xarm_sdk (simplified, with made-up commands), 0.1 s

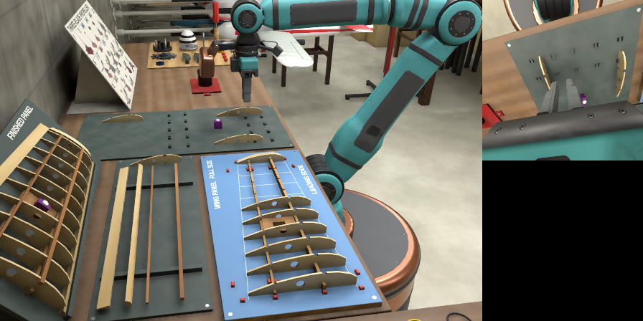R 291 -34 70, 0 2 -100, 4 100 2, 16. Camera 536 1162 538, -16 -86 -49, -98 19 0
arm.set_servo_cartesian([291.0, -34.1, 69.5, 179.0, 0.0, 177.5])
arm.set_gripper_position(127)

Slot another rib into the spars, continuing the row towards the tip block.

arm.set_servo_cartesian([290.5, -67.9, 58.0, 179.8, -0.1, 177.6])
